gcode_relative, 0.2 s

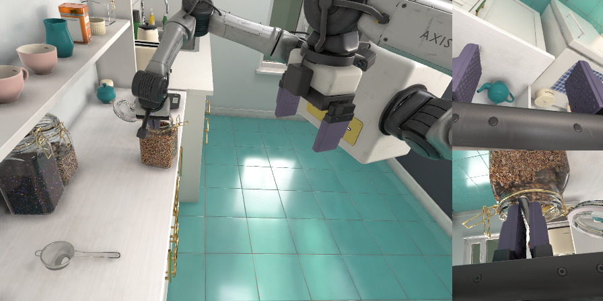R 527 -278 205, -15 -45 -88, 95 -31 0, 8. L 391 221 465, 0 0 -100, 0 100 0, 94. Base. Camera 677 516 673, -38 -72 -58, -91 39 11

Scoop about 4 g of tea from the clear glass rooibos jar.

T1 G91 G1 X-5.8 Y-32.0 Z-0.5 A0.1 B0.0 C2.2 S0.0
